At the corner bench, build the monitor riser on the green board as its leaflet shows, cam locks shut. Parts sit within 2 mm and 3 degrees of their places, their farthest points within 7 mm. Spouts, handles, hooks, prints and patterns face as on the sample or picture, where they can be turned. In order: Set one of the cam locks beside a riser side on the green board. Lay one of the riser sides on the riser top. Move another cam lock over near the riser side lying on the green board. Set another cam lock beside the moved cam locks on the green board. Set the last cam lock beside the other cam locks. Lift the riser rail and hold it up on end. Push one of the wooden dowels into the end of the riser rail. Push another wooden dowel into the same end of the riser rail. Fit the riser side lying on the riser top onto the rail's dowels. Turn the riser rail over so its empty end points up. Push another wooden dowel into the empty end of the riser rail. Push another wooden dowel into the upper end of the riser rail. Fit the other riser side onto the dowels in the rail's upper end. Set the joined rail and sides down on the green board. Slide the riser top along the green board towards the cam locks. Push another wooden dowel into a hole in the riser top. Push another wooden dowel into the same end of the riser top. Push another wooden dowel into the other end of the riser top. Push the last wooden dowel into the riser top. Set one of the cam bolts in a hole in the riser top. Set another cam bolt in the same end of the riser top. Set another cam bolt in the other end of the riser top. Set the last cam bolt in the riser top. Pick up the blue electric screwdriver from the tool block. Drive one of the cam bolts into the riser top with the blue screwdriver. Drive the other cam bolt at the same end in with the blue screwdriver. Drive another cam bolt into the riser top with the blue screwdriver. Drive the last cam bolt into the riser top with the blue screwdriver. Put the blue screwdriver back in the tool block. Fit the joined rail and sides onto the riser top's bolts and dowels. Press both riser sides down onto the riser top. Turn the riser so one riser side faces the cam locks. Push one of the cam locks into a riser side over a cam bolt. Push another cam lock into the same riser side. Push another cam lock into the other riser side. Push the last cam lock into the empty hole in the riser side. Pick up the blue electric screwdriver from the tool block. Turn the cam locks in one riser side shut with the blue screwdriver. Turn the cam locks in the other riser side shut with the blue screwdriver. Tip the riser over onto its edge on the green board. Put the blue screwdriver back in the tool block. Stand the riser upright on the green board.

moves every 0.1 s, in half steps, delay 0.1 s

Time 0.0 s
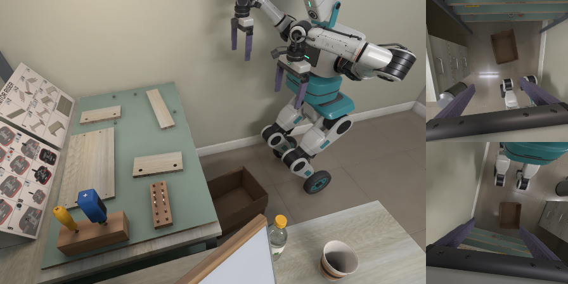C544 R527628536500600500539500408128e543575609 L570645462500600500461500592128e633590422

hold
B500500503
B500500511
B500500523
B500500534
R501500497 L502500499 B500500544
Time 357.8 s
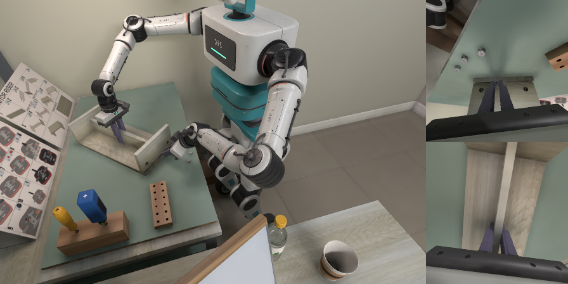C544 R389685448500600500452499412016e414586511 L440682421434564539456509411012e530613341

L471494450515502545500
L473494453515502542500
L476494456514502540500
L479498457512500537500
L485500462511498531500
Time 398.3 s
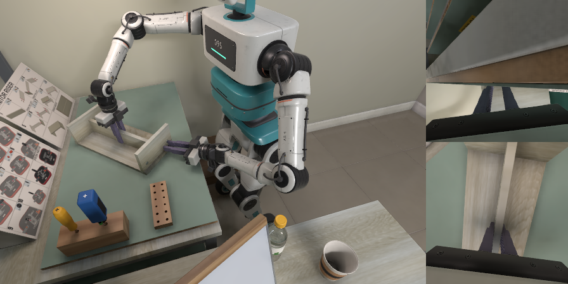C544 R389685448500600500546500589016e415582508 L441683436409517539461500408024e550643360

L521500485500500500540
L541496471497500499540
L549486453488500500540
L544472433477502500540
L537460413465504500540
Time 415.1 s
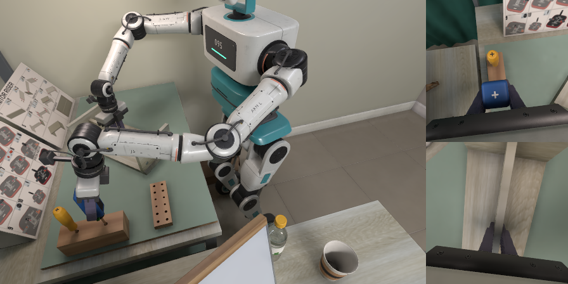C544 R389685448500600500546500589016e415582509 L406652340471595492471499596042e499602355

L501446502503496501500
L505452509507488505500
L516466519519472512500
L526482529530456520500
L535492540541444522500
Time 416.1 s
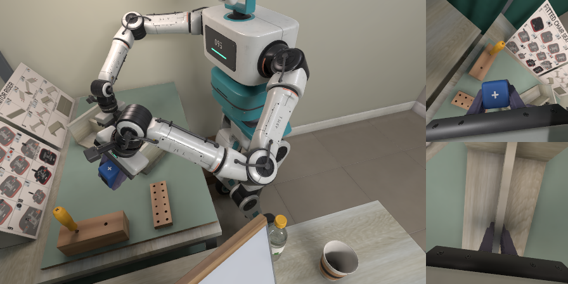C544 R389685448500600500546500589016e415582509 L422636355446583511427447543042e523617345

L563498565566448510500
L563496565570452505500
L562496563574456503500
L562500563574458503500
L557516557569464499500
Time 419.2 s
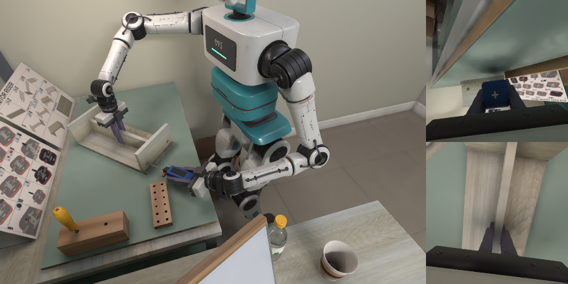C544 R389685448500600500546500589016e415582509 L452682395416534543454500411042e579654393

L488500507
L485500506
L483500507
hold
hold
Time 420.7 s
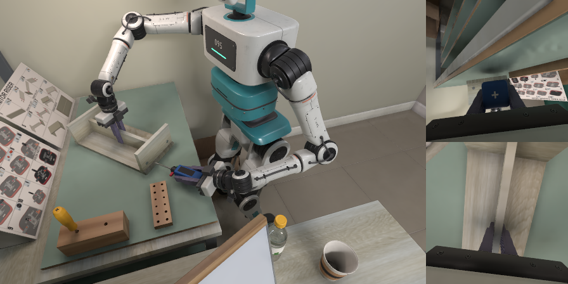C544 R389685448500600500546500589016e415582509 L461682398416534542455500411042e586652395

L543500586
L541500590
L537500583
L528500560
L518500538
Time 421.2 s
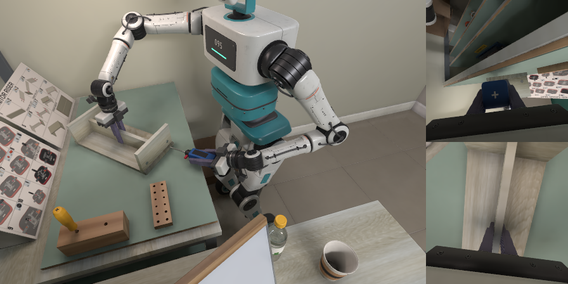C544 R389685448500600500546500589016e415582509 L472682420416535542455500411042e599645411

L507500519
hold
hold
hold
hold
L496500500
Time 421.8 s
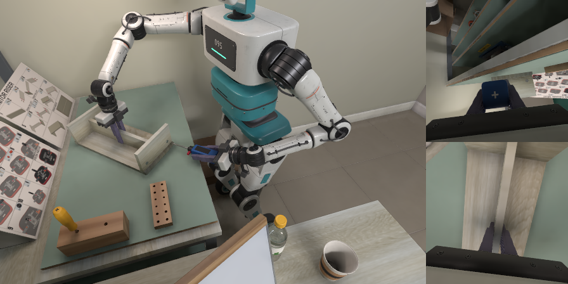C544 R389685448500600500546500589016e415582509 L474682424416534543455500411042e601643414

L490500503
L483500507
L480500509500502500500
L480500509
L483500507
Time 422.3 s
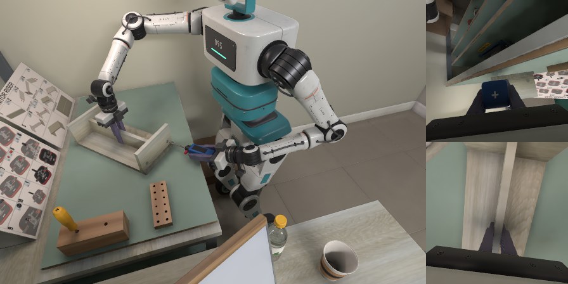C544 R389685448500600500546500589016e415582509 L470682425417534543454500411042e598646415

L487500505
L488500507
L487500505
L489500504
L487500505
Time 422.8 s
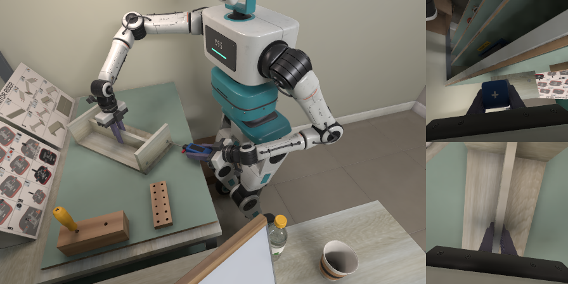C544 R389685448500600500546500589016e415582509 L468682426417534544454500411042e596647415

L486500508
L484500509
L482500508
L480500509
hold
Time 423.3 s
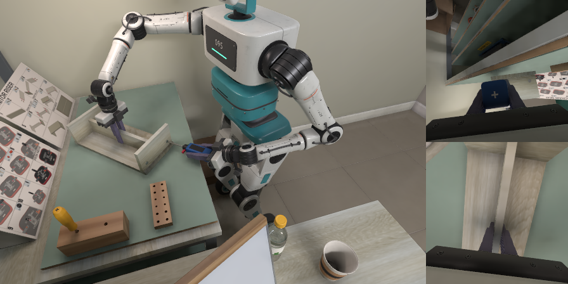C544 R389685448500600500546500589016e415582509 L468682427417534544453501412042e596647415

hold
hold
hold
L492500502
L502500496
L521500485
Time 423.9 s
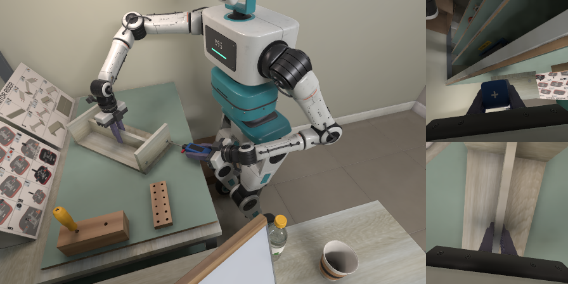C544 R389685448500600500546500589016e415582509 L468682427417534544453501412042e596647415

L543500475
L561500469
L564500467
L549500473
L531500482
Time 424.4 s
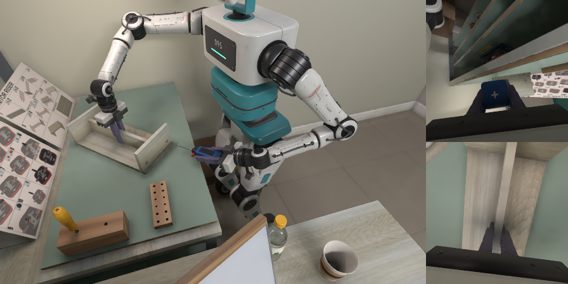C544 R389685448500600500546500589016e415582509 L480682420417534543454500411042e606639412

L514500492
L503502498
hold
hold
R508506498
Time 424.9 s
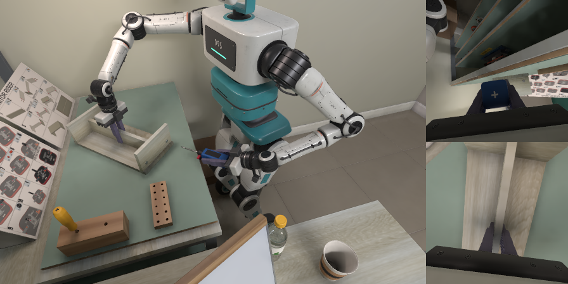C544 R389685448500600500546500589016e415582509 L484682418417534543454500411042e608636411

R508496498
R508476498 L500498500
R508456498500496500500
R498442497500482500500
R494446494498466501500
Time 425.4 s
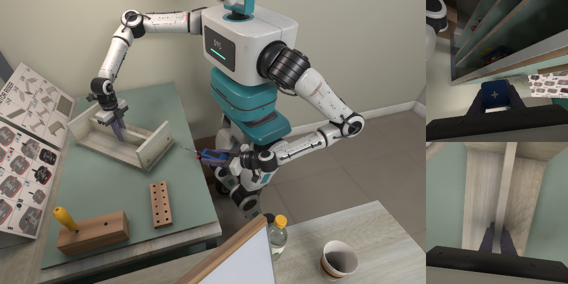C544 R390681448501600501543499590016e415580510 L484682418417535543454500411042e609636411

R496468498498446501500
R498480497498432501500
R500486500499426503500
R499488498499426503500
R500488500501428502500
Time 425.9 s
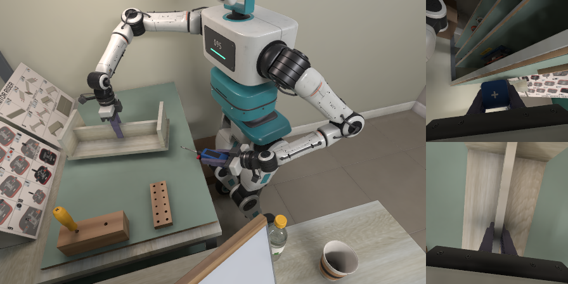C544 R389677448501600500482500598016e415579512 L484682418417535543454500411042e609636411

R500490500501428502500e501494502
R500490500499426503500e500494504
R502488499498424501500e499498503
R502488499500424500500e500500504
R500488500500426500500e499502503
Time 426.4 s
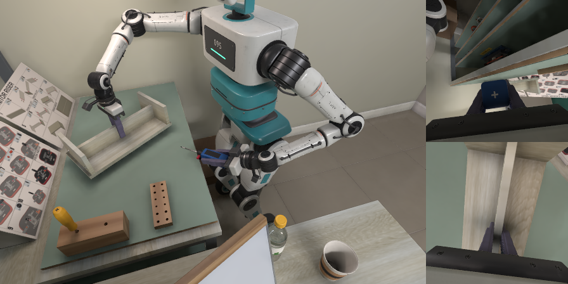C544 R389677448500600500415500553016e414581513 L484682418417535543454500411042e609636411

R500490500501426502500e500504500 Le498502508
R500490500499424503500e499500503
R502490499498422501500e499498503
R500488500500424500500e500496500
R502490499500424500500e500498500
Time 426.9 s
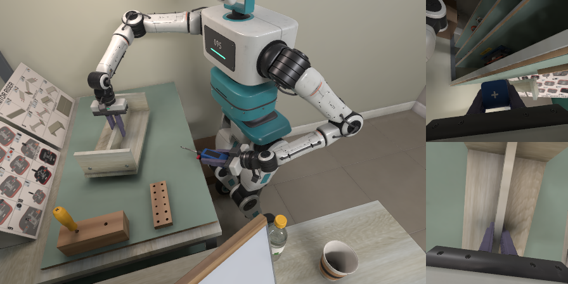C544 R389677448500600500402500478016e414582513 L484682418417535543454500411042e608636412

R502488499501424502500
R500488500501424502500
R501492502501428502500
R500498500500440500500
R500504500500456500500
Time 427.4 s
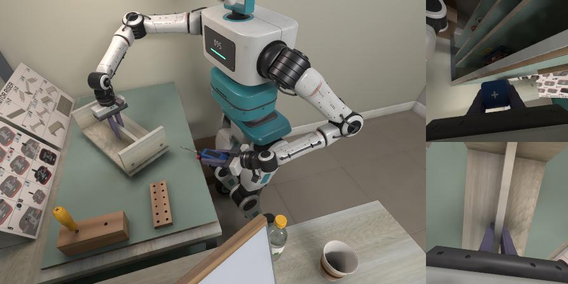C544 R389677448500600500438500422016e414583514 L484682418417535543454500411042e608636412

R500514500501478502500
R502520499501494502500
R503522501
R502520499
R500514500
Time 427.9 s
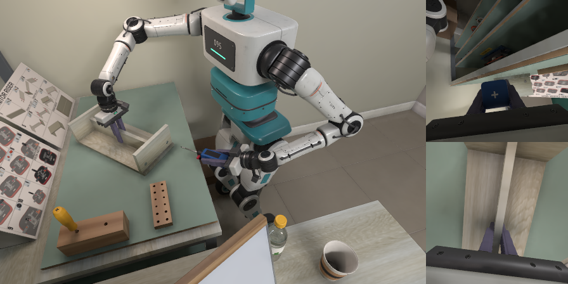C544 R389685448500600500451500413016e414588512 L484682418417535543454500411042e608636412

R501512502
R501514502
hold
hold
L477500504500502500500
L452500509500504500500
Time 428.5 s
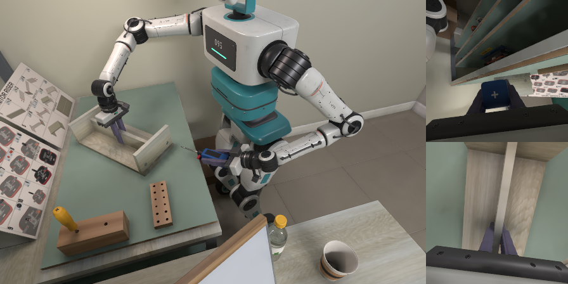C544 R389685448500600500451500413016e415588512 L484682418417534543454500411042e608636412

L444500512502504499500
L450498510500504500500
L469498507
hold
hold
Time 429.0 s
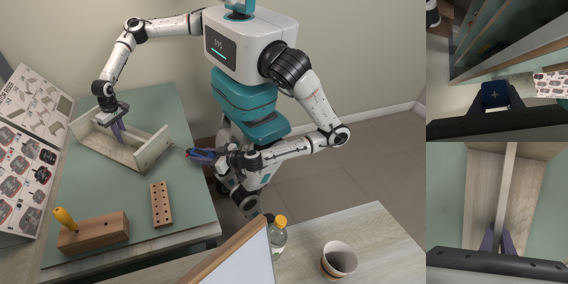C544 R389685448500600500451500413016e415588512 L472682421418534546451500413042e599645408

hold
L496498500
L491498505
L484498509
L478500510
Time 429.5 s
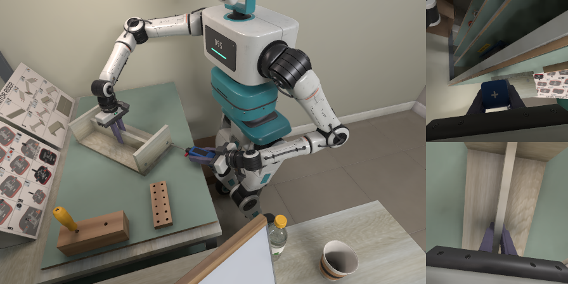C544 R389685448500600500451500413016e415588512 L471682422418534546451500413042e598645409

L482500508
L485500506
L487500505
L484500509
L483500510
